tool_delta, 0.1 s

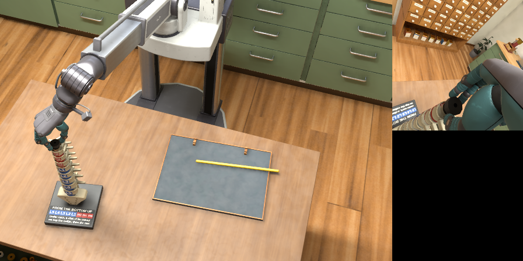R -389 1238 868, 0 100 1, -87 0 -50, 24, tips 14 26 122, 24 65 123, 6 64 123, -9 28 66, -17 31 57. Base. Camera 1615, 2 80 60, 100 -3 0

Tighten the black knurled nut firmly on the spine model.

R500500500499500444503t499498500i500502500m500502500r500500498l500500501 B500500500
